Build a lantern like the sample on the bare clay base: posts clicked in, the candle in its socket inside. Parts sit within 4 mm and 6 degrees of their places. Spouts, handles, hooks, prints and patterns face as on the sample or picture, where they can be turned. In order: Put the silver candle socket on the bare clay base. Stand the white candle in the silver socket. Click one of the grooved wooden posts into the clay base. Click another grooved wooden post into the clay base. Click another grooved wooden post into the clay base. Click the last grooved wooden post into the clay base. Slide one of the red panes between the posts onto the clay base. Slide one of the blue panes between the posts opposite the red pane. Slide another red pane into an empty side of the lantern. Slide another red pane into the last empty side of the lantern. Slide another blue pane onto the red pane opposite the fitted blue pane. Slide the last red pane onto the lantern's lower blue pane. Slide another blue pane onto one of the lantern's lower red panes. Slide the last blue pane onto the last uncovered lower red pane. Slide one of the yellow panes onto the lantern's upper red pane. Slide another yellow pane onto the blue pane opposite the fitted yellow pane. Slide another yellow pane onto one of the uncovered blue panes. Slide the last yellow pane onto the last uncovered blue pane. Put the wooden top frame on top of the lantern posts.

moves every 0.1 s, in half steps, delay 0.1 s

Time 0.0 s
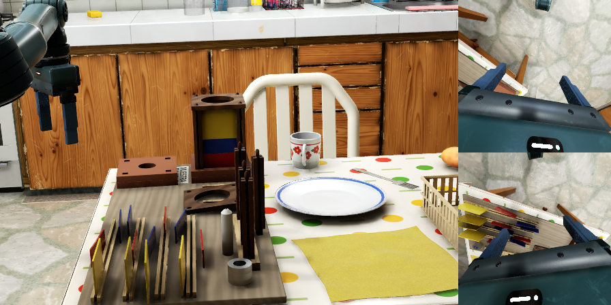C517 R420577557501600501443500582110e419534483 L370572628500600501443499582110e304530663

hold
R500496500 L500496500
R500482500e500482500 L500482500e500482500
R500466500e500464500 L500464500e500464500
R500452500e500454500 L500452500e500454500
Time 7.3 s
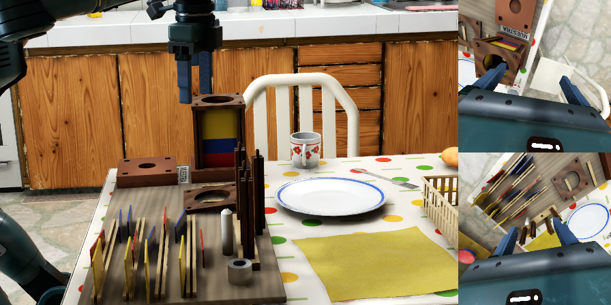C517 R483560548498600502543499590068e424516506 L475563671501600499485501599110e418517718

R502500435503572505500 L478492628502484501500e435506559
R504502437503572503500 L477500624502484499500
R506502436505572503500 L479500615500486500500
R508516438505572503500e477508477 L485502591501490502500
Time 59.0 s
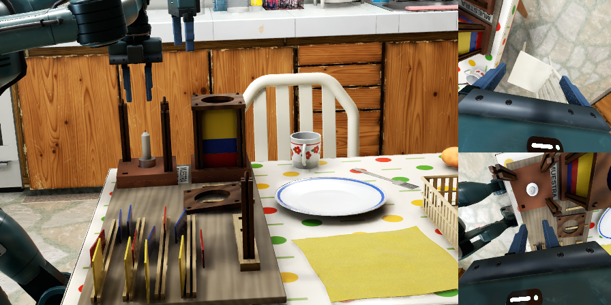C517 R450577622501600501600499509031e443526547 L469561709501600500469500595110e398521735

R561500385
R561500387500502500500
R561500387
R561500387
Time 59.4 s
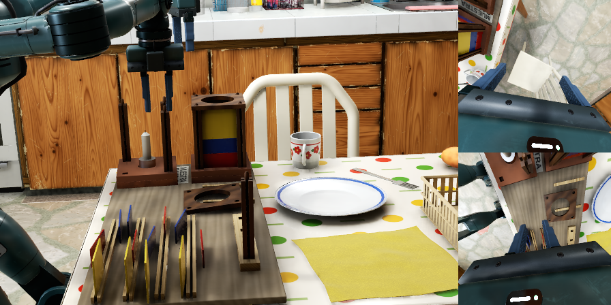C517 R463577598501600501600499507031e439527527 L469561709501600500469500595110e398521735

R561498387
R561500387499502498500
R559500387
R559500385e473496462
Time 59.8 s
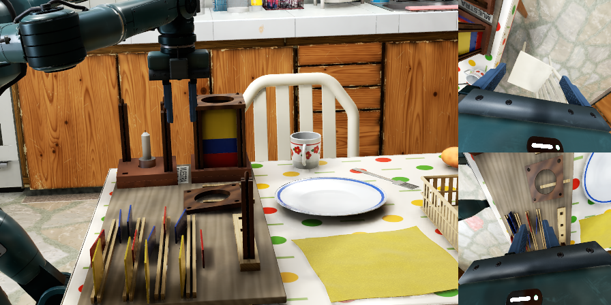C517 R476577573501600501600499506031e432529513 L469561709501600500469500595110e398521735

R561500385498502501500
R561498387
R561500387
R561500387
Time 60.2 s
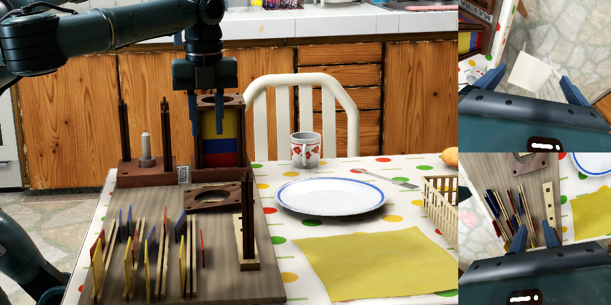C517 R489577549501600500600499505031e427529506 L469561709501600500469500595110e398521735

R558500390
R551500404
R542504425499502498500
R526518456
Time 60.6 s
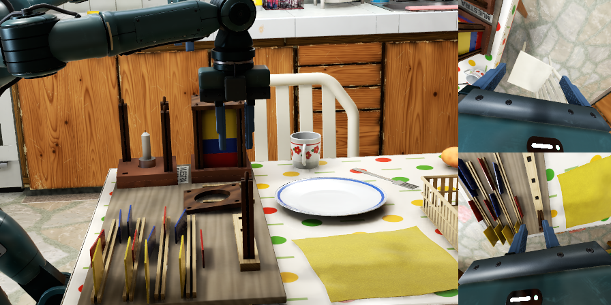C517 R500577525500600500600500505031e428530507 L469561709501600501469500595110e398521735

R512530482
R503528497
R502516501
R500506500
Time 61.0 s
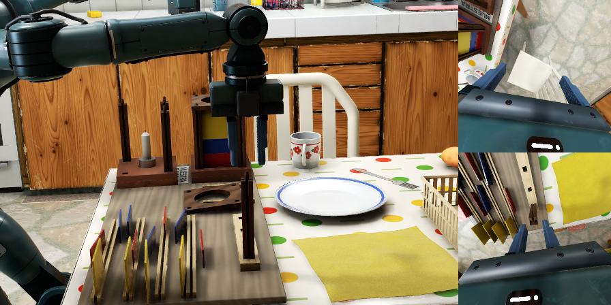C517 R504582519501600500600499504031e429532508 L469561709501600501469500595110e398521735

R500502500
hold
hold
R496516501498506501500
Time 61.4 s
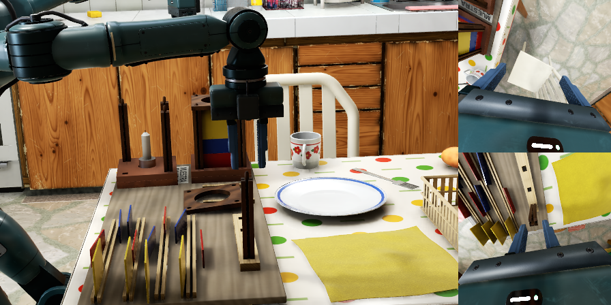C517 R504583519501600500600499504031e429532508 L469561709501600501469500595110e398521735

R494532500498510501500
R495552497
R498562499
R498562501
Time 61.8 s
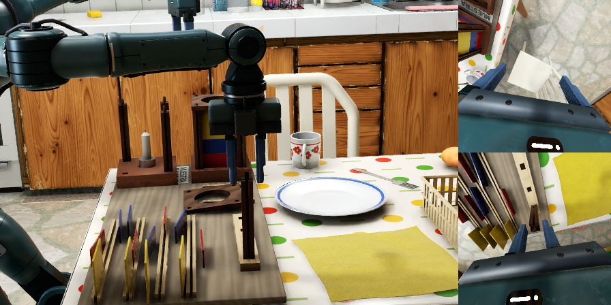C517 R503591519501600499600499500031e428535507 L469561709501600500469500595110e398521735

R500550500
R500532500
R500516500500500500469
hold
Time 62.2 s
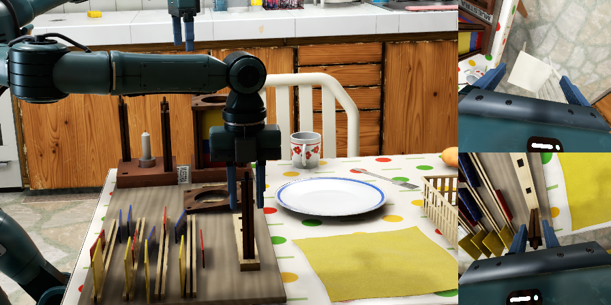C517 R503600519501600499600499500031e428539507 L469561709501600501469500595110e398521735

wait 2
R500500500
hold
R500498500
R500482500
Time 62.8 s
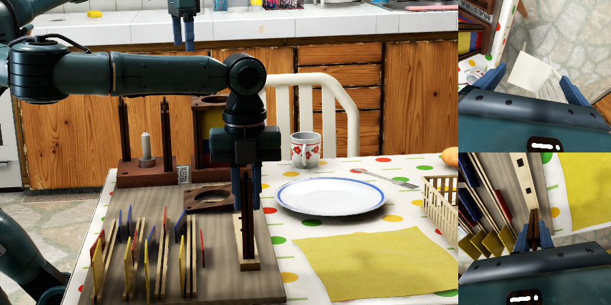C517 R503600519501600499600499500019e428540508 L469561709501600500469500595110e398521735

R500462500
R497446505
R493444512
R478462535
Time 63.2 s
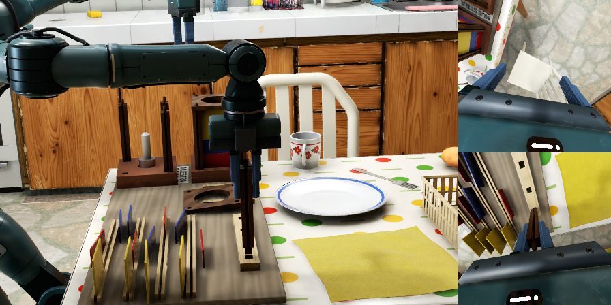C517 R502593519501600499600499500018e428537507 L469561709501600501469500595110e398521735

R462486560
R448498586501498502500e485494483
R438500603e489490489
R432500611502496499500
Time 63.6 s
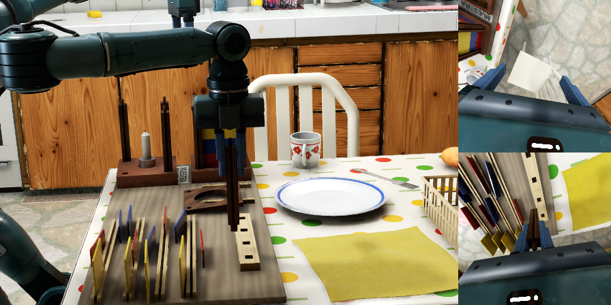C517 R496588531501600499600499500018e425534504 L469561708501600500469500595110e398521735

R432502609
R434500609501496502500
R432500611
R432500611501496502500
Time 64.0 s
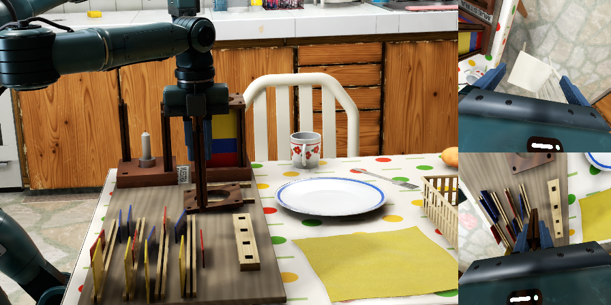C517 R482588554501600499600499503018e426534504 L469561709501600501469500595110e398521735

R432502609
R434502609502498499500
R434500611502498499500
R434500611500496500500e538496566
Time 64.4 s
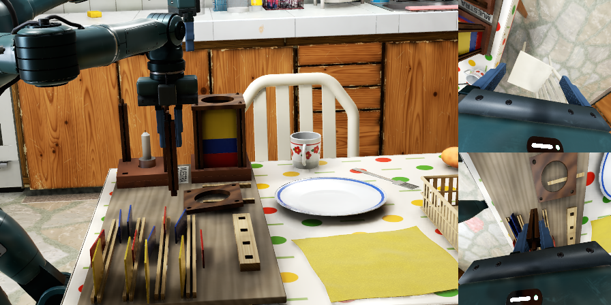C517 R467589578501600499600499505018e432534512 L469561709501600501469500595110e398521735

R432500611e537492577 Le500500500
R432500611502498499500e535496584
R432500609502496501500e530500591
R434498609
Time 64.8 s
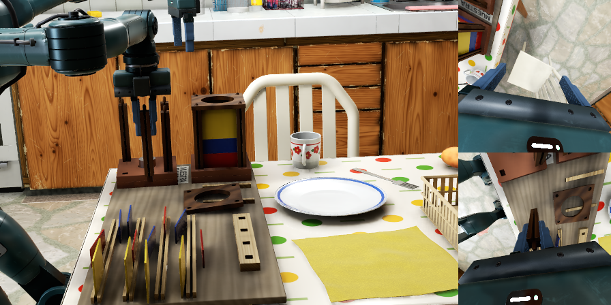C517 R453589602501600499600499507018e440533528 L469562709500600501469500595110e398521735

R436500602500498500500
R450500584500498500500
R464500559
R481508530
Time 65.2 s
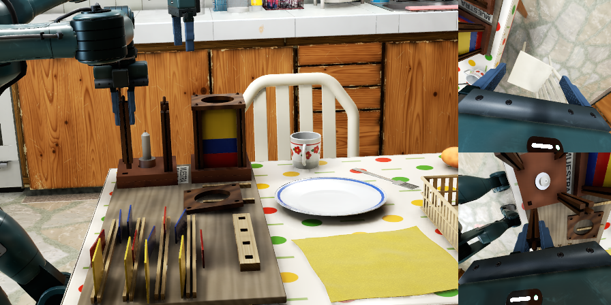C517 R440589623501600500600499509018e444533548 L469561709501600501469500595110e398521735

R492514510
R500514500
R502512499
hold
